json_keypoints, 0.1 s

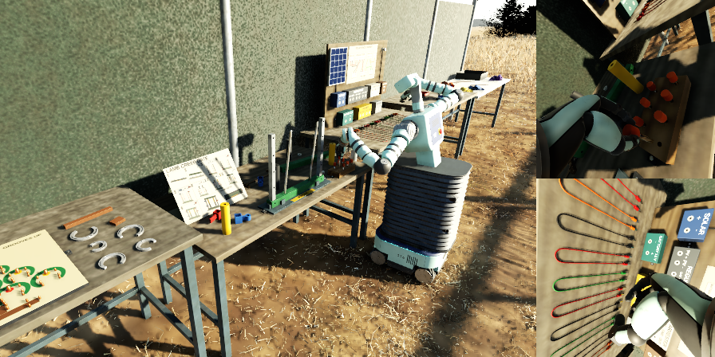R 352 -536 350, -3 -72 -69, 89 29 -35, 15, tips 14 20 90, 14 59 92, 6 36 62. L 423 379 139, 0 0 -100, -83 55 0, 13, tips 13 -26 104, 21 -51 105, 6 -53 105. Base. Camera -501 2184 883, 59 -70 -41, -77 -64 -2
{"right": {"points": [355.5, -449.2, 432.8, 336.4, -540.8, 355.7, 367.2, -530.6, 343.7], "thumb": [14.0, 20.2, 90.2], "index": [14.3, 58.6, 92.0], "middle": [5.5, 36.1, 62.0]}, "left": {"points": [422.8, 379.2, 258.9, 408.9, 388.6, 139.0, 436.5, 370.3, 138.9], "thumb": [12.6, -26.2, 104.2], "index": [20.5, -50.9, 105.0], "middle": [5.8, -53.0, 104.9]}, "base": [0.0, 0.0, 0.000]}

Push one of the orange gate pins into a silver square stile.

{"right": {"points": [355.2, -449.1, 433.0, 336.1, -540.7, 355.9, 366.9, -530.5, 343.9], "thumb": [14.0, 20.1, 90.2], "index": [14.9, 58.7, 91.3], "middle": [5.5, 36.2, 62.2]}, "left": {"points": [422.2, 379.4, 260.8, 413.7, 384.9, 140.8, 430.4, 373.8, 140.8], "thumb": [13.6, -37.3, 101.2], "index": [19.6, -46.3, 103.5], "middle": [5.6, -48.0, 103.0]}, "base": [0.0, -0.1, 0.000]}
